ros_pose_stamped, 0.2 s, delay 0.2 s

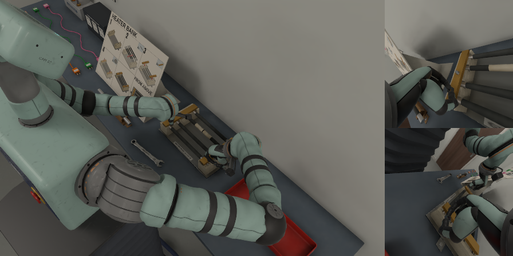R 391 -175 74, 1 0 -100, -5 100 0, 3, tips 17 28 90, 17 48 91, 6 38 53. L 433 82 74, 0 0 -100, -69 -72 -1, 3, tips 15 -28 90, 15 -48 92, 6 -37 54. Base. Camera -108 -540 1011, 46 44 -77, 68 -74 -1
right_pose: {position: {x: 0.3907, y: -0.1746, z: 0.0741}, orientation: {x: -0.023, y: 1.000, z: -0.001, w: 0.003}}
right_gripper: {position: 0.0025}
right_thumb: {thumb_x: 0.0168, thumb_y: 0.0276, thumb_z: 0.0900}
right_index: {index_x: 0.0170, index_y: 0.0478, index_z: 0.0911}
right_middle: {middle_x: 0.0057, middle_y: 0.0375, middle_z: 0.0525}
left_pose: {position: {x: 0.4335, y: 0.0815, z: 0.0739}, orientation: {x: -0.927, y: 0.375, z: -0.001, w: 0.003}}
left_gripper: {position: 0.0027}
left_thumb: {thumb_x: 0.0149, thumb_y: -0.0276, thumb_z: 0.0899}
left_index: {index_x: 0.0154, index_y: -0.0484, index_z: 0.0919}
left_middle: {middle_x: 0.0056, middle_y: -0.0374, middle_z: 0.0537}
base: {forward: 0.0000, left: 0.0000, turn_left: 0.000}

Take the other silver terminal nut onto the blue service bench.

right_pose: {position: {x: 0.3347, y: -0.2097, z: 0.0747}, orientation: {x: 0.167, y: 0.986, z: -0.002, w: 0.001}}
right_gripper: {position: 0.0000}
right_thumb: {thumb_x: 0.0181, thumb_y: 0.0348, thumb_z: 0.0869}
right_index: {index_x: 0.0174, index_y: 0.0401, index_z: 0.0870}
right_middle: {middle_x: 0.0057, middle_y: 0.0375, middle_z: 0.0524}
left_pose: {position: {x: 0.3883, y: 0.0778, z: 0.0748}, orientation: {x: -0.856, y: 0.516, z: 0.004, w: 0.002}}
left_gripper: {position: 0.0000}
left_thumb: {thumb_x: 0.0157, thumb_y: -0.0367, thumb_z: 0.0859}
left_index: {index_x: 0.0172, index_y: -0.0404, index_z: 0.0869}
left_middle: {middle_x: 0.0056, middle_y: -0.0374, middle_z: 0.0527}
base: {forward: 0.0001, left: 0.0002, turn_left: 0.000}
